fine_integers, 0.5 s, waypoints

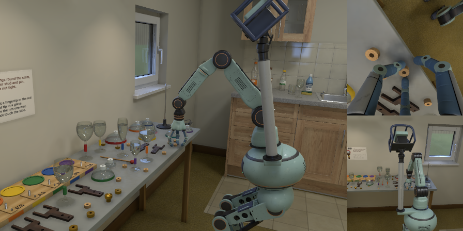R 428 55 16, -1 0 -100, -44 90 0, 37, tips 0 -8 147, 25 14 147, -37 22 147. Base. Camera -140 1635 611, 35 -91 -24, -93 -37 4
42790,5503,1595,7114,-30513,-44,3696,0,-805,14677,2476,1415,14654,-3704,2161,14656,0,0,0

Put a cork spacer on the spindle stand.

42797,5505,1610,7004,-30581,-145,2904,0,-876,14677,2502,1417,14699,-2636,1486,14744,1,0,0
